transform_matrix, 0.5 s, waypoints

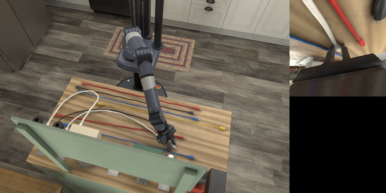R 668 415 16, 21 49 -84, -92 40 0, 24. Base. Camera 1176 400 1288, -52 -15 -84, -26 97 -1
matrix: -0.332 -0.919 0.214 0.668 -0.775 0.395 0.493 0.415 -0.538 -0.002 -0.843 0.016; gripper: 0.024
base: 0.000 0.000 0.000

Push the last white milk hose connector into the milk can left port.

matrix: -0.332 -0.919 0.214 0.668 -0.775 0.395 0.493 0.414 -0.538 -0.002 -0.843 0.022; gripper: 0.000
